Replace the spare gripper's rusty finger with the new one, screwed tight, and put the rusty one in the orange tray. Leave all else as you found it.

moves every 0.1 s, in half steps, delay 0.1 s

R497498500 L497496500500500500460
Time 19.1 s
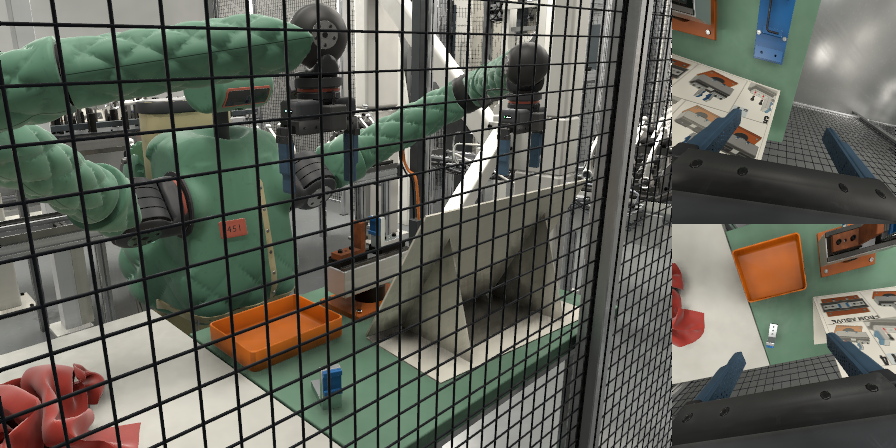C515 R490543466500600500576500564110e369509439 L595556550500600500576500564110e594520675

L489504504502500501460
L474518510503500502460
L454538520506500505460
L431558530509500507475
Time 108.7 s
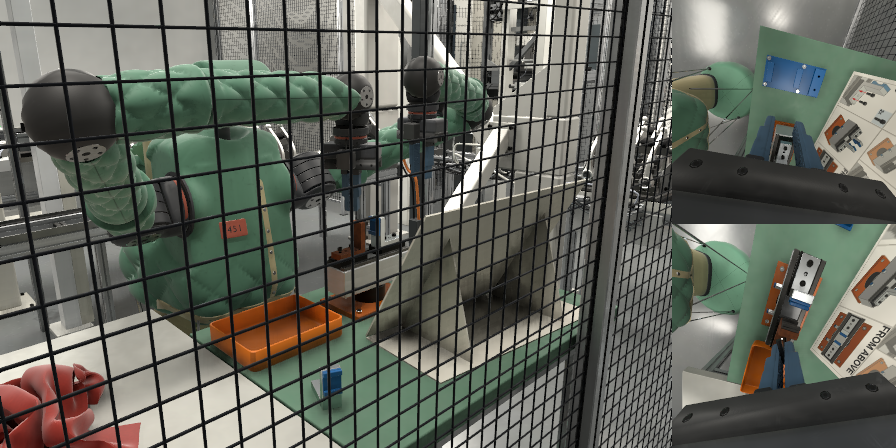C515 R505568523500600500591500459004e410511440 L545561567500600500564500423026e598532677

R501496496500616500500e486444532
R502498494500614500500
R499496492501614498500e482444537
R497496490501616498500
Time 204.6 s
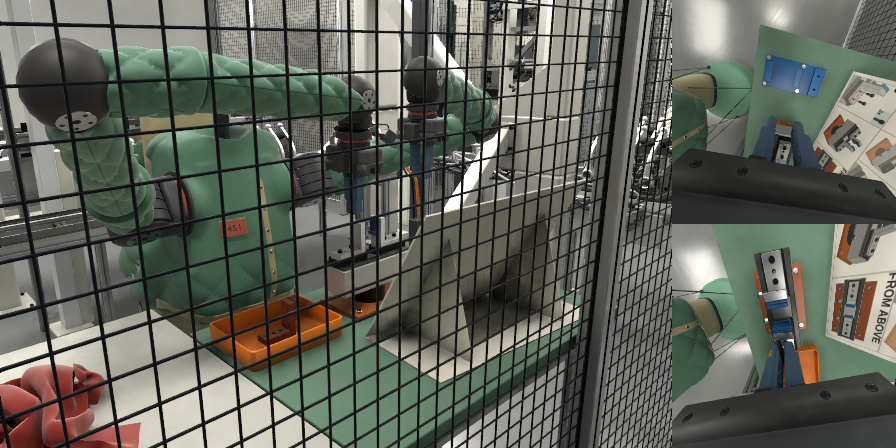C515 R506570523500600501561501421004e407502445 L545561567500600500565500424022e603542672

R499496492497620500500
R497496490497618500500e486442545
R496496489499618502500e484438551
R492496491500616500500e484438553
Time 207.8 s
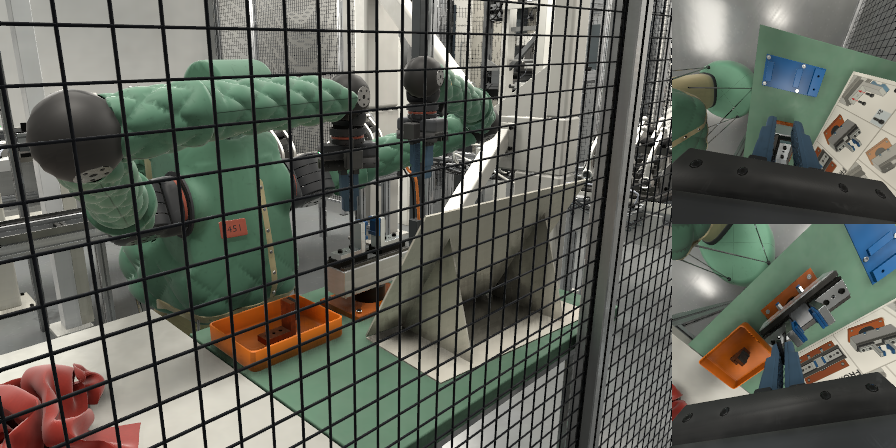C515 R503568523501600500593499536004e412518437 L545561567500600500565499424022e603542672

R491498493500388500500e520564480
R494498495499390502500e523560483
R495498496499392502500e525560484
R495498496500410500500
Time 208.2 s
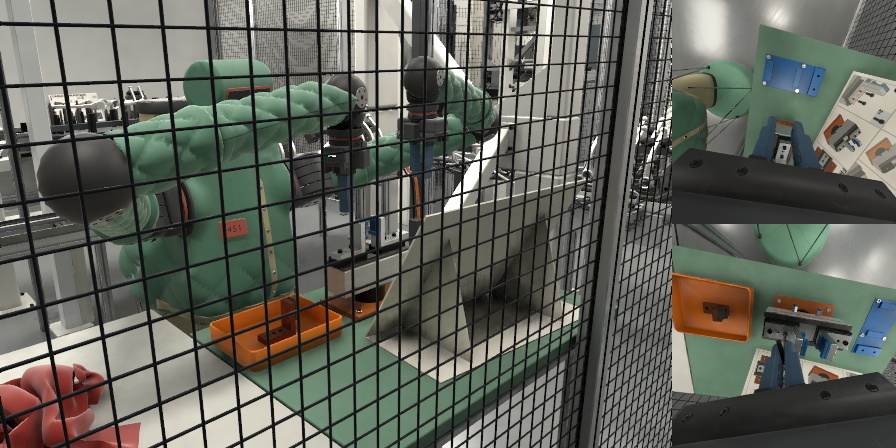C515 R502568522500600500536500593004e415530433 L545561566500600500565500424022e603542672

R496498495500432500500
R495498496498452499500e509528495
R497500498500470500500
R496502499500484500500
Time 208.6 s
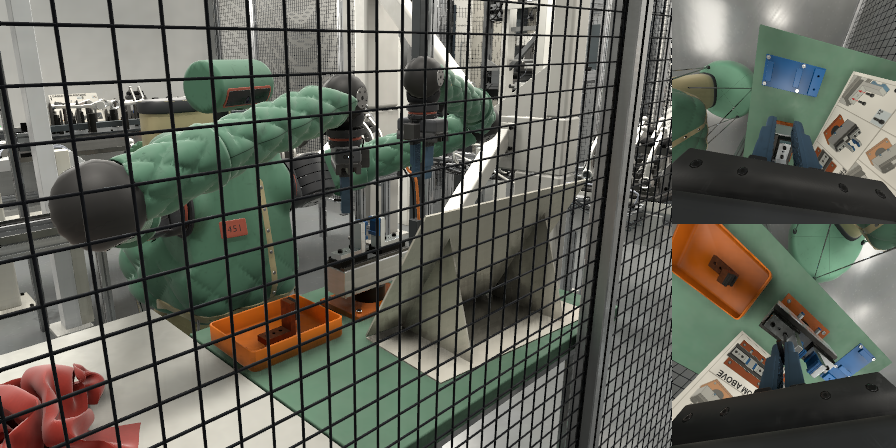C515 R501568521500600500490500599004e418539431 L546561566500600500565500424022e603542672

R497508500
hold
hold
R497498500500508500500
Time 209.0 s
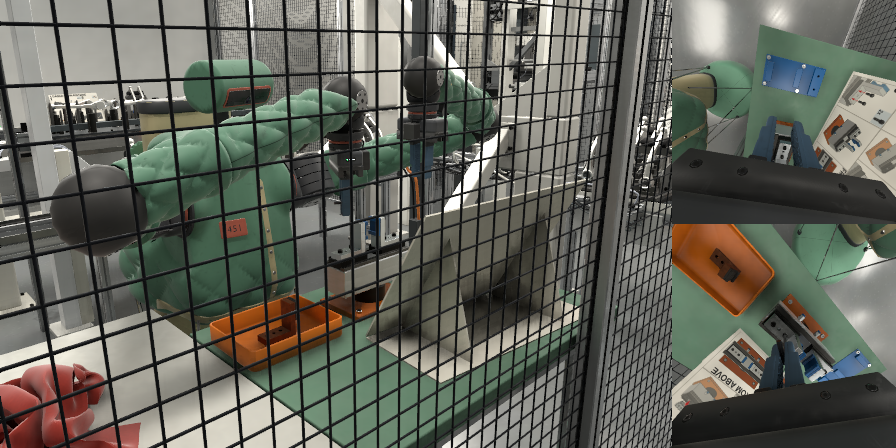C515 R502570521500600500485500599004e419540430 L546561567500600500565500424022e603542672

R498498503500548500500e495482504
R498496506500590500500
R498496509498608499500e486448512
R500496510498610499500e486444515
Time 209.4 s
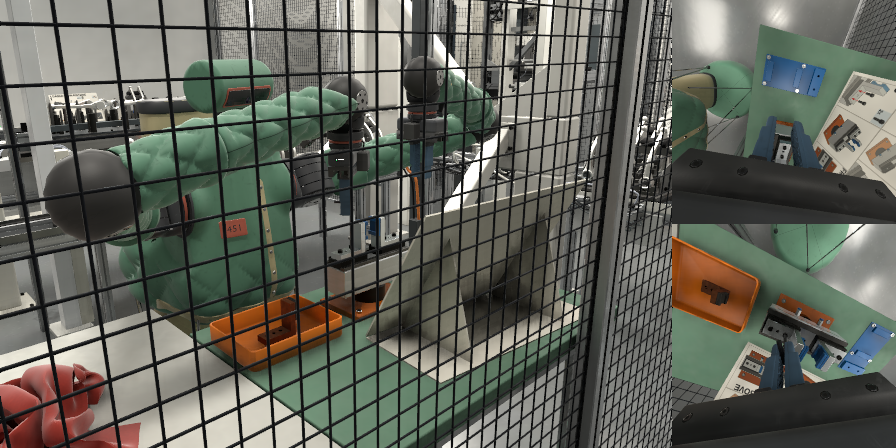C515 R502570522500600500530500595004e417536431 L545561567500600500565500424022e603542672

R502496507500612500500e487446517
R505496506500612500500
R505496504501612498500e488450519
R505496504500618497500
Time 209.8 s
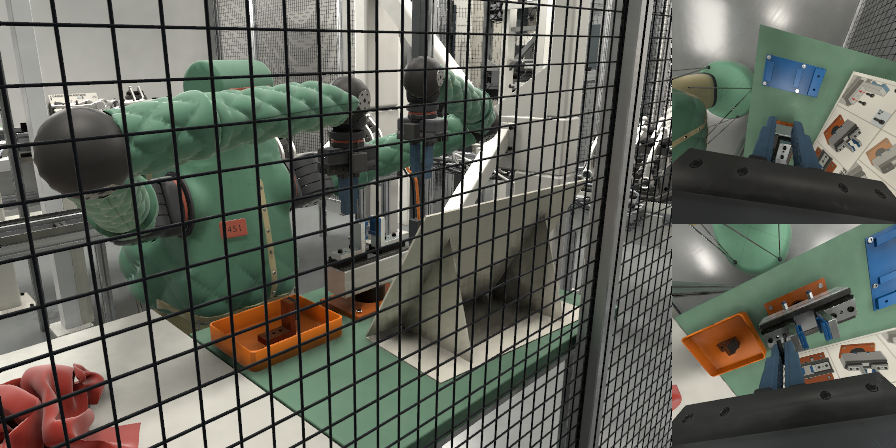C515 R503570523500600499591501541004e414523435 L545561567500600500565500424022e603542672

R504496501500618497500e486446525
R507496498500620500500
R506496495500618500500e486446527
R504496495498616499500e486440532
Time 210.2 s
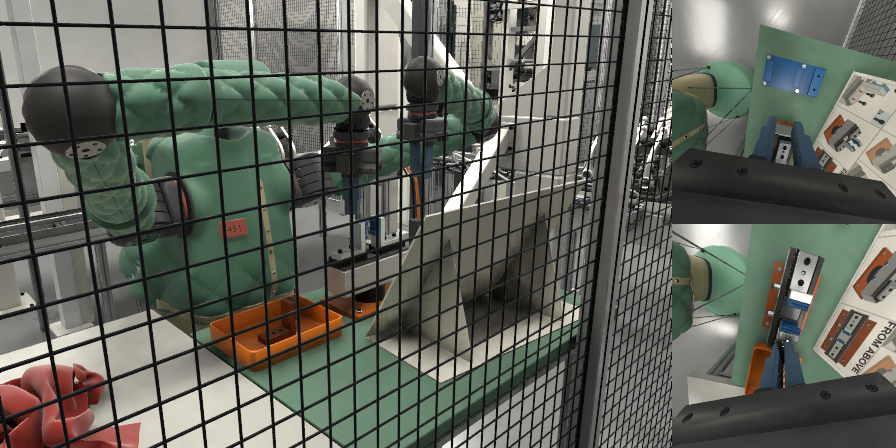C515 R505570523499600500589501455004e410510441 L545561567500600500565500424022e603542672

R503496492498618499500
R501496493498620499500e485442536
R499496492498618499500
R497496490497620500500e483438545
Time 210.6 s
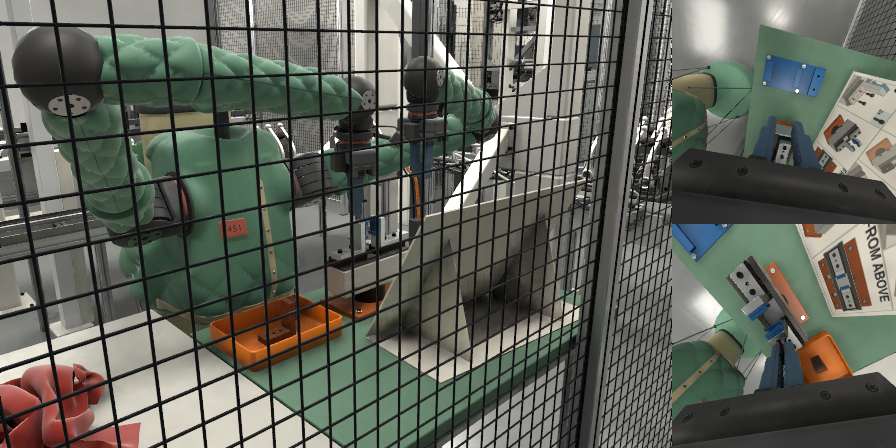C515 R506570522500600501520500402004e405497448 L545561566500600500565500424022e603542672

R495496491499616502500e485438549
R493496492499618502500e484436553
R493496492499618502500e486438555
R488496493500618500500e486438560
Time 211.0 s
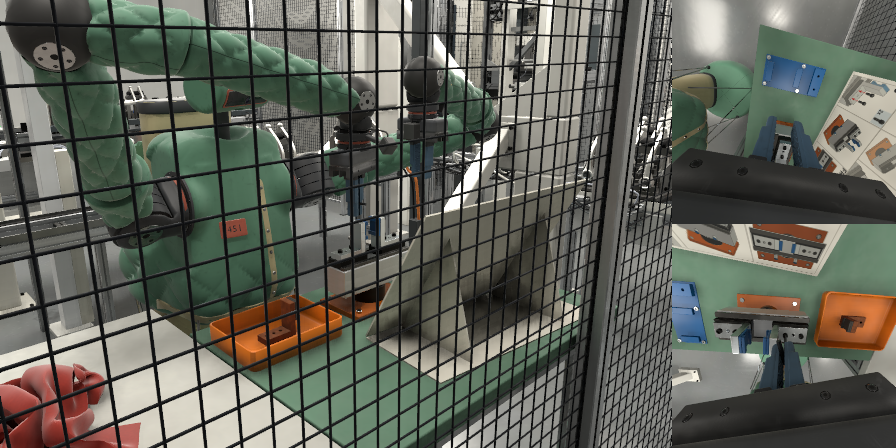C515 R506570520500600501436500423004e400483459 L545561567500600500565500424022e603542672

R487496497498616499500e487436566
R488496499499618502500e493434575
R489496501499618502500e498436584
R489496501499616502500e500438588
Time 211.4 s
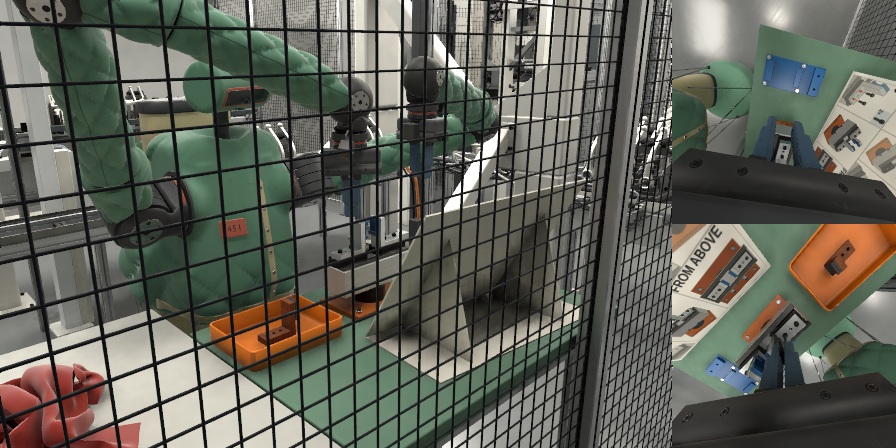C515 R504570519500600501400500500004e395468473 L545561567500600500565500424022e603542672

R490492500500572500500e503470542
R496488499500508500500e508520471
R500490497500448500500e516556424
R504496495500408500500e524570410
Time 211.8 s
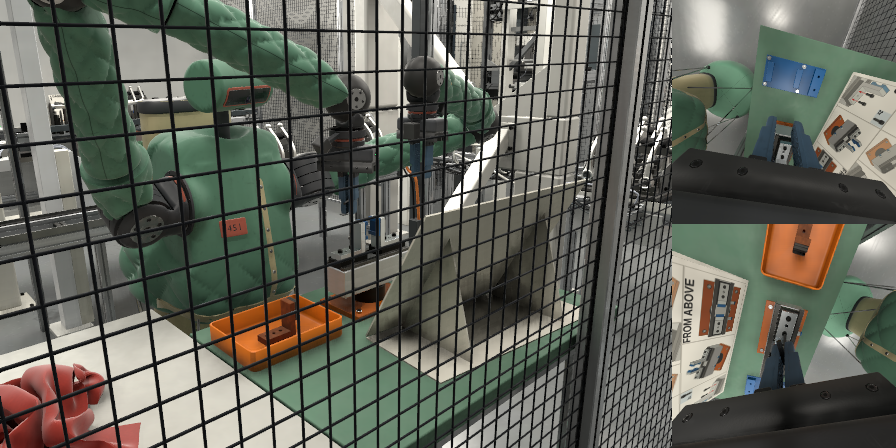C515 R503568520500600500406500533004e393462482 L545561567500600499565499424022e603542672

R506498499500390500500
R506498505500382500500e534572423
R507498508500382500500e534572433
R504498508500386500500e535570438
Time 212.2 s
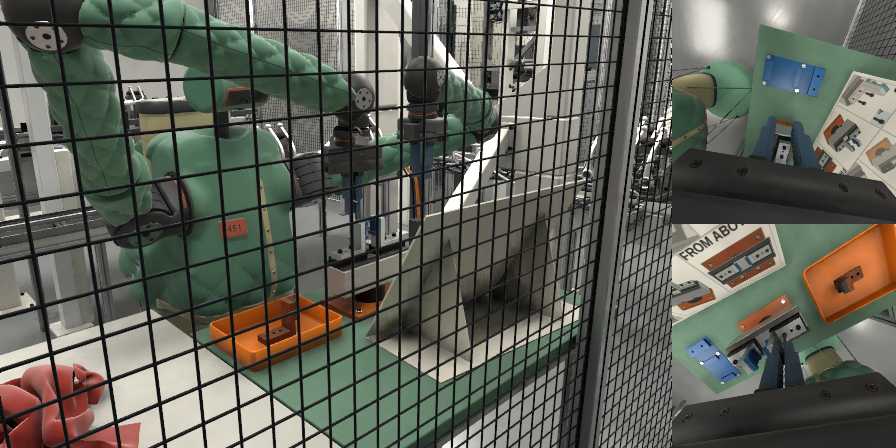C515 R505568519500600500412500453004e397477464 L546561566500600500565500424022e603542672

R502498507500382500500e534572440
R501498506500384500500
R499498507500384500500e534568453 L496498499
R497498510500382500500
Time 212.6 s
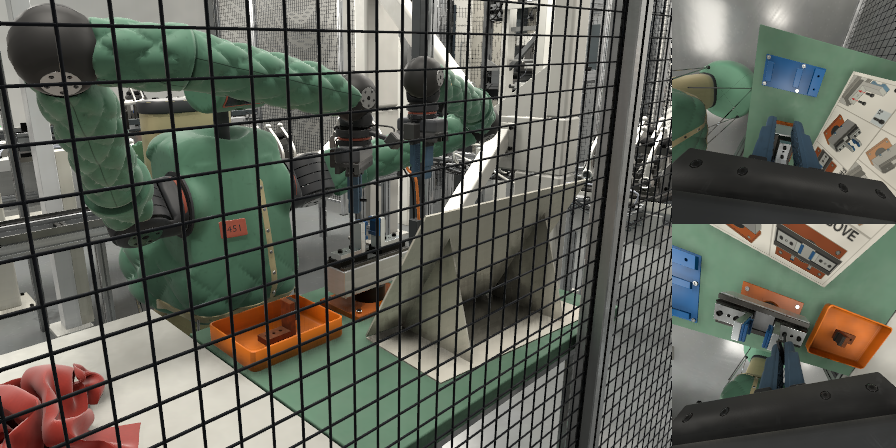C515 R506568521500600499481499402004e402491452 L545561566500600500565500424022e603542672

R496498512500382500500e533566460
R495498509502382501500e531564463
R492498507500384500500e526564467
R489498507500382500500e526568467
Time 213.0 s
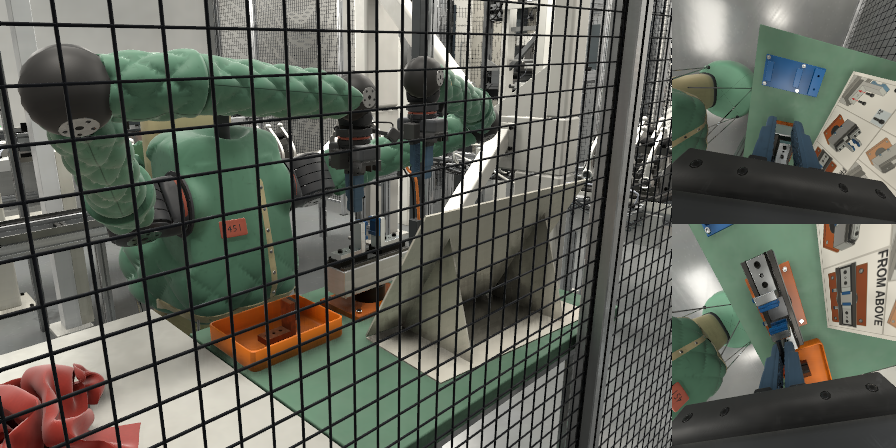C515 R506568523500600500564500423004e408504444 L545561567500600500565500424022e603542672

R489498504500388500500e525564471
R488498503500396500500e516544479
R489498501500396500500e512538484
R490498500500392500500e517550481
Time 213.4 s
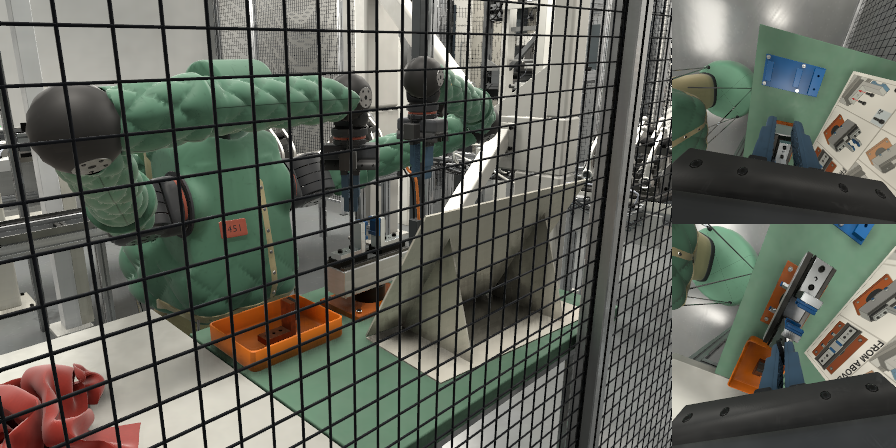C515 R504568523501600500600499495004e411515438 L545561566500600500565500424022e603542672

R490498500499388502500e521562476
R488498496500388500500e522566479
R491498493500388500500e520566480
R492498494500390500500e521562483
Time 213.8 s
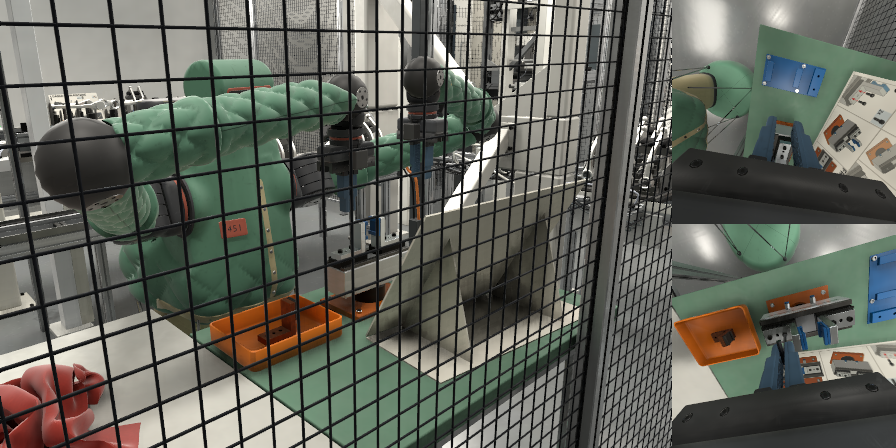C515 R502568523501600500571499571004e414526434 L545561566500600500565500424022e603542672

R494498495499392502500e524560486
R496498495499410502500e521552489
R496498495500432500500
R497498498500452500500
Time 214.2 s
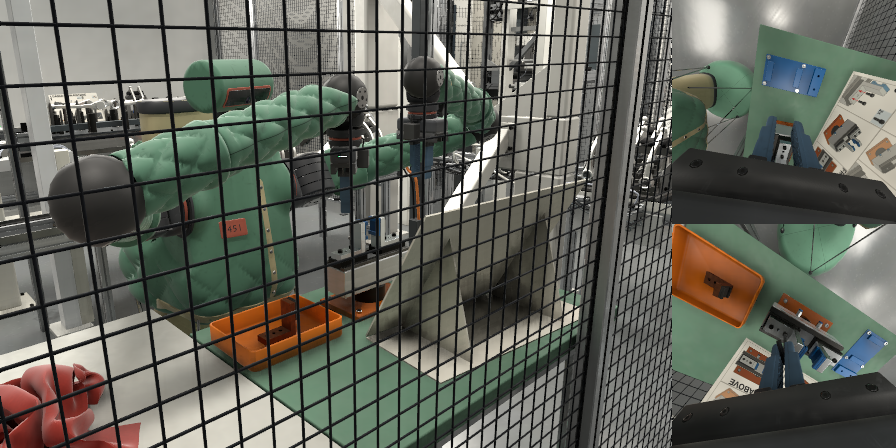C515 R502568521500600500506500600004e418537431 L545561566500600500565500424022e603542672

R497500498500468500500
R498506499
R496508502498496499500e500508497
R496504502
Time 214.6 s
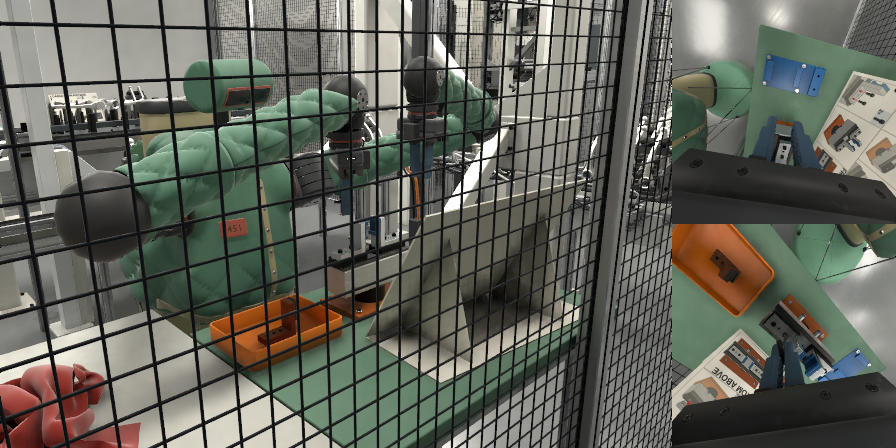C515 R502569521500600501486499599004e420542430 L545561566500600500565500424022e603542672

R496500499500500500500
hold
hold
R496498505500548500500
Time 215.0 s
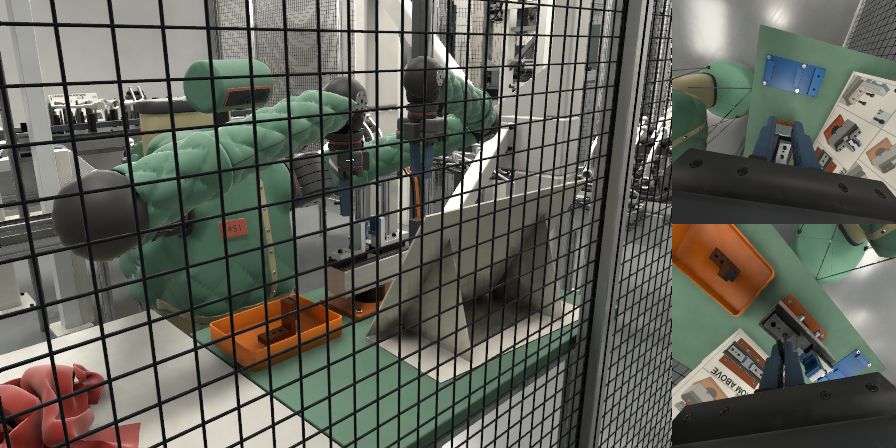C515 R502570521501600501485500599004e419542430 L545561566500600500565500424022e603542672

R497496508500594500500e488458509
R498496509500610500500e485444513
R501496508500614500500e486446515
R502496507500614500500
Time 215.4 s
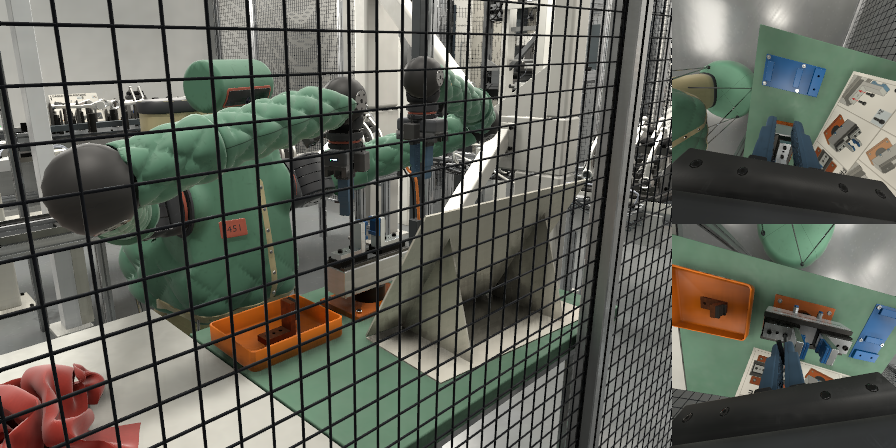C515 R502570522501600500549500587004e416534432 L545561567500600500565500424022e603542672

R505496506500612500500e489446517
R506496505500614500500e488444519
R506496502500614500500e488448519
R504496501500616497500
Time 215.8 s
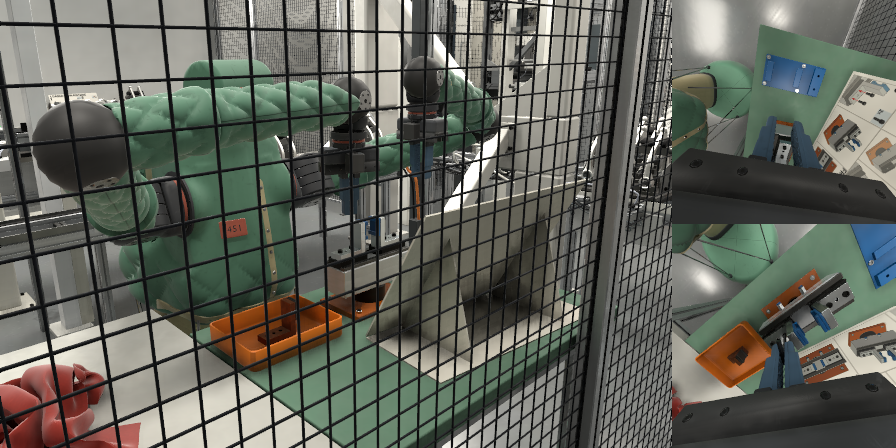C515 R503570523500600500598500519004e413521436 L545561566500600500565500424022e603542672

R504496498500616497500e484446523
R505496496498618499500
R505496494500618500500e488448529
R503496492498618499500e484442533
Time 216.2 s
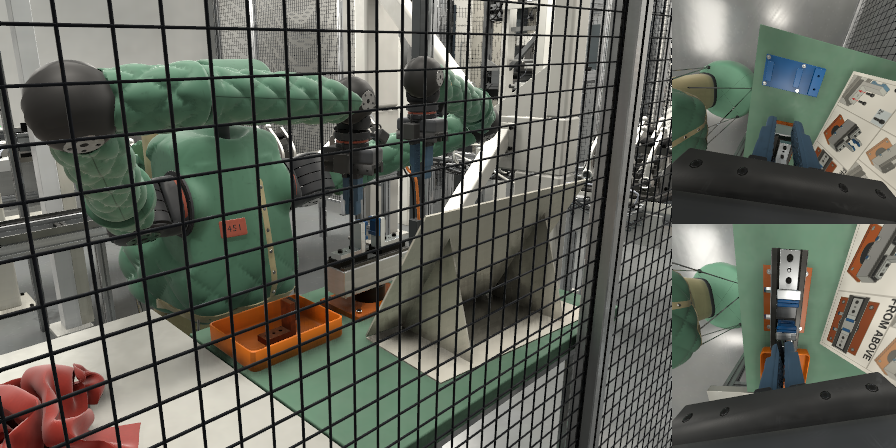C515 R505570523500600500576500435004e410509441 L545561566500600500565500424022e603542672

R502496491498616499500e483442535
R499496492497616500500e485442536
R497496490497618500500
R496496492497620500500e484440543
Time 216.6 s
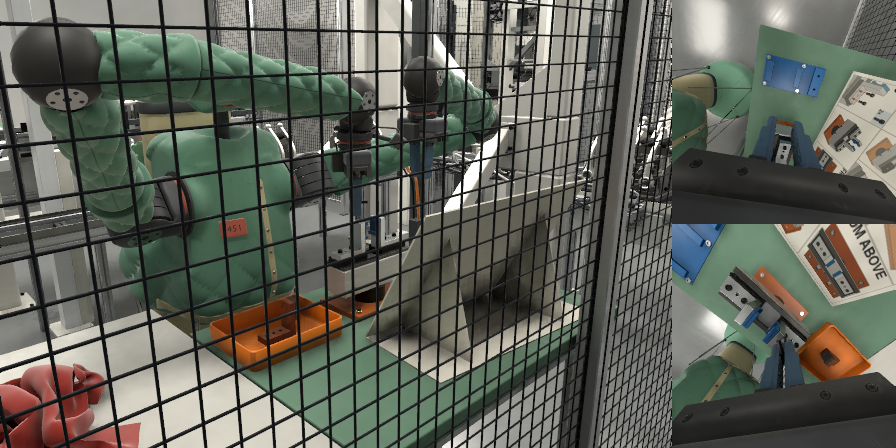C515 R506570521500600500499500400004e405495449 L545561566500600500565500424022e603542672

R492496491500620500500e482438549
R491496493500616500500e482438552
R489496494499616502500e486438557
R488496496499614502500e491438564
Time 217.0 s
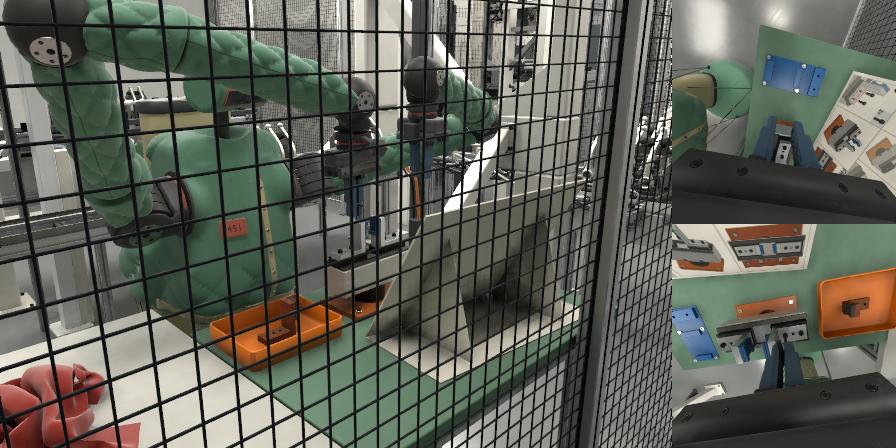C515 R505570519500600501421501439004e399481460 L545561566500600500565500424022e603542672

R488496499499618502500e491434571
R487496500499620502500e493434581
R489496501499616502500e497436586
R490492500500570500500e502472540
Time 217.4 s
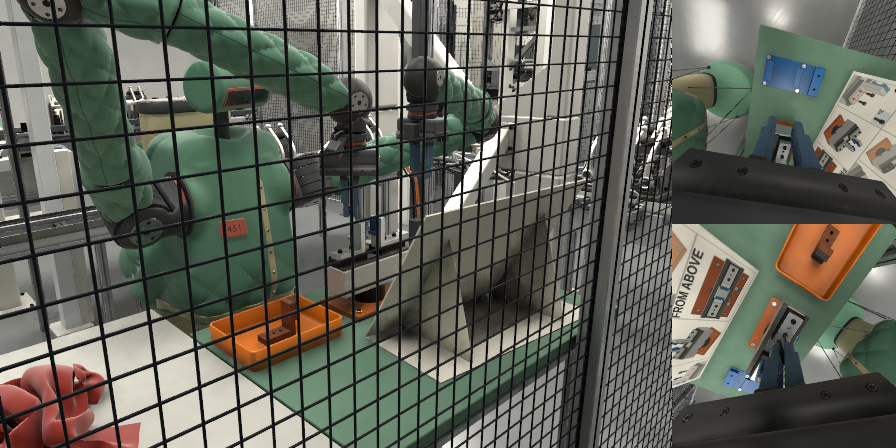C515 R503570519500600501403500522004e394467476 L545561567500600500565500424022e603542672

R496488499500510500500e508520471
R500490497500450500500e517558425
R504496495500406500500e528570415
R507498501500388500500
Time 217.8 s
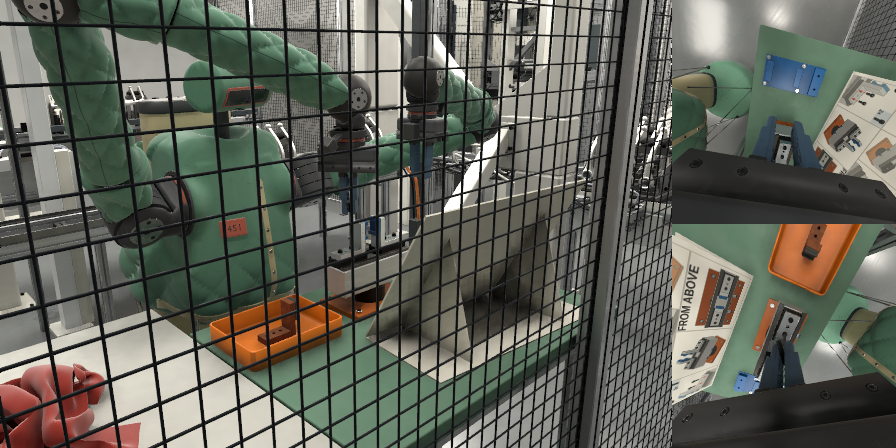C515 R503569519500600500401500516004e394468474 L545561566500600500565500424022e603542671

R506498505500384500500
R507498508500384500500e533572434
R505498506500384500500e533568444
R502498507500384500500e533568447
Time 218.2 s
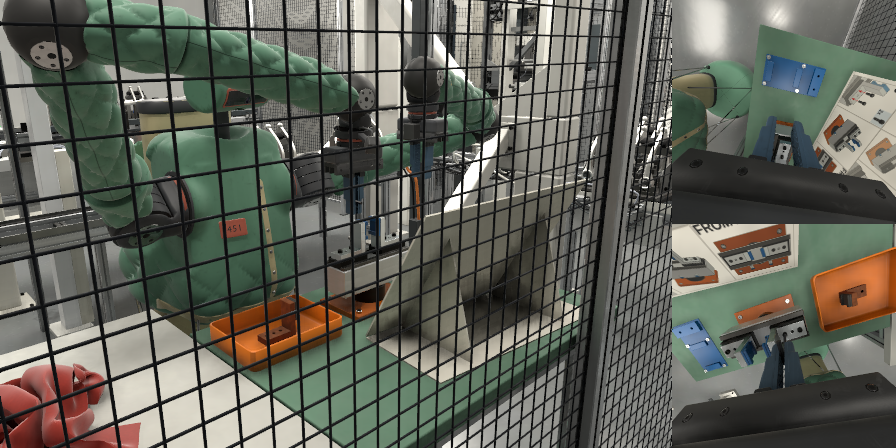C515 R505569520499600500425500434004e399483459 L545561567500600500565500424022e603542672

R501498508500384500500
R500498510500382500500e534568453
R498498509500384500500e529562459
R495498509500382500500e531566460
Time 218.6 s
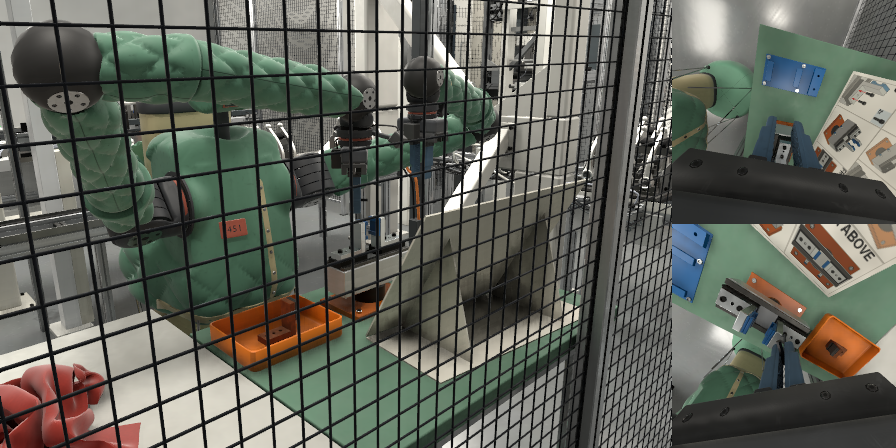C515 R506569521500600499503499400004e405496449 L545561566500600500565500424022e603542672

R493498509500384500500e529568462
R492498507502384501500e526566467
R491498505502382501500e526566470
R489498504500388500500e521554476
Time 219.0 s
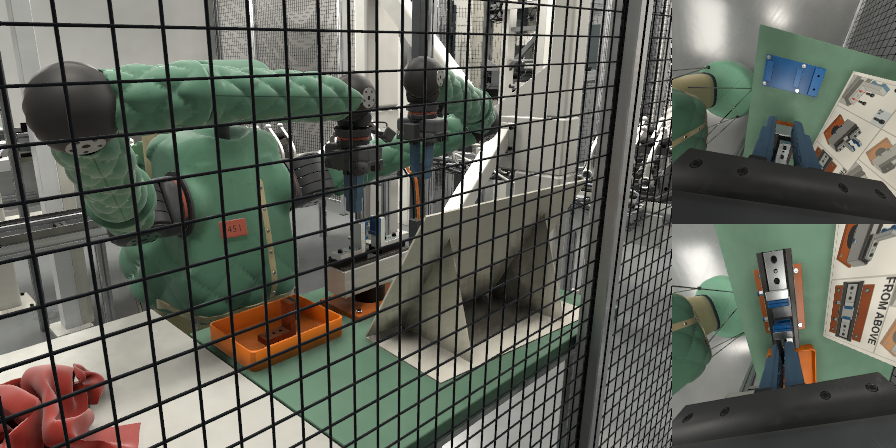C515 R505569523500600499580500439004e410509441 L545561566500600500565500424022e603542672

R489498504500398500500e513538483
R488498503500398500500e513542483
R487498500500392500500e519556479
R490498497500386500500e521566476
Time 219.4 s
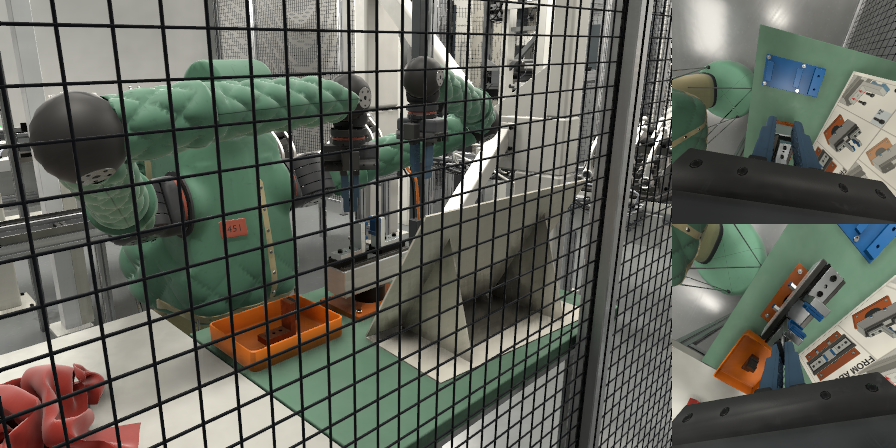C515 R503568523501600500599499514004e412518437 L545561567500600500565499424022e603542672

R491498495500384500500e522568479
R491498495499390502500e522564482
R494498495499388502500e523564483
R495498494500394500500e520558487
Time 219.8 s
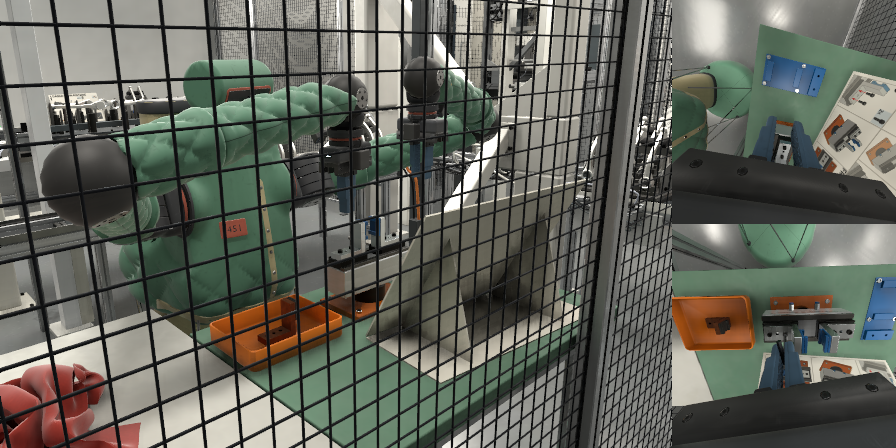C515 R502569522501600500554500584004e416531433 L545561566500600500565500424022e603542672

R495498494500412500500e516550489
R494498495500432500500e504520495
R497498498500452500500e501506498
R496498499498468499500
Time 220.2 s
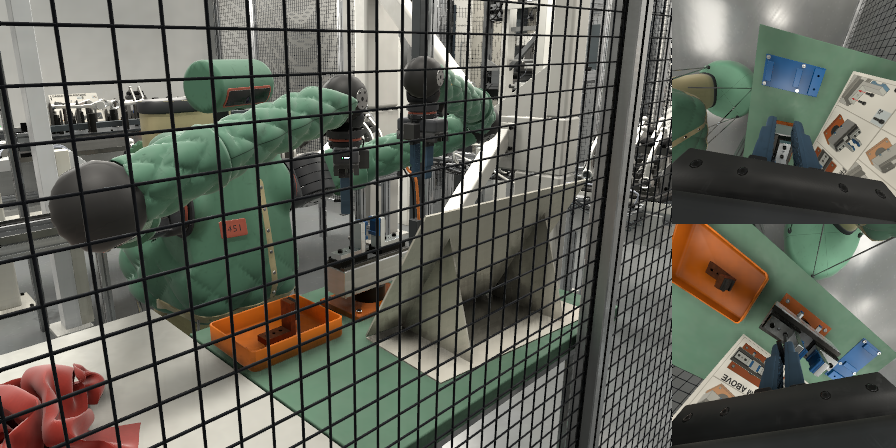C515 R501569521500600500495500600004e418539431 L545561566500600500565500424022e603542672

R497504500
R497508500500496500500
R497506500
hold
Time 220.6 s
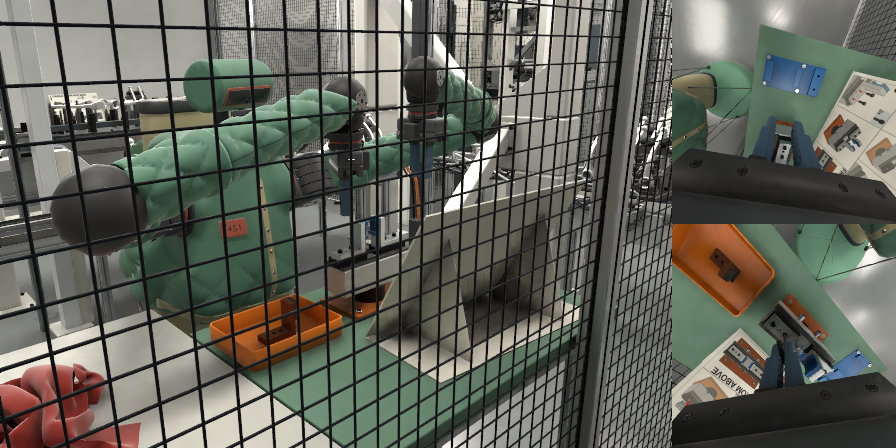C515 R502570521501600500485500599004e419540430 L545561566500600500565500424022e603542672

hold
R496498505500548500500
R497496508500594500500e488460509
R498496509500612500500e483446512
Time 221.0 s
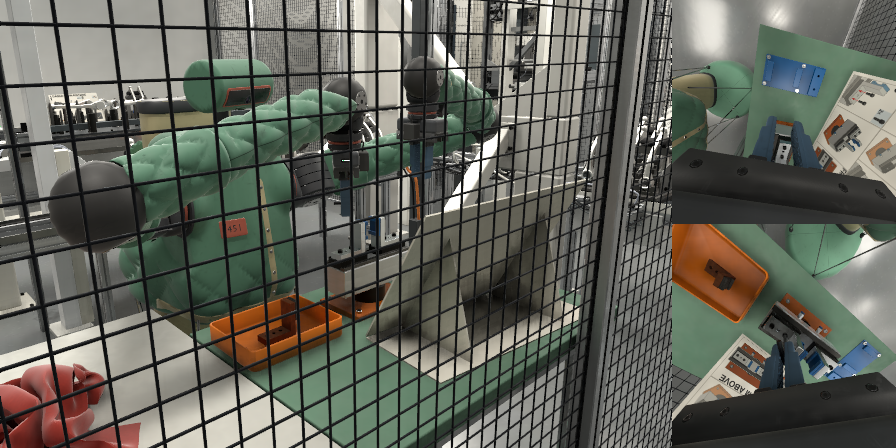C515 R502570522501600500509500600004e418539431 L545561566500600500565500424022e603542672

R501496508500614500500e486446515
R502496507500612500500
R504496505501610498500e489450517
R505496504501612498500
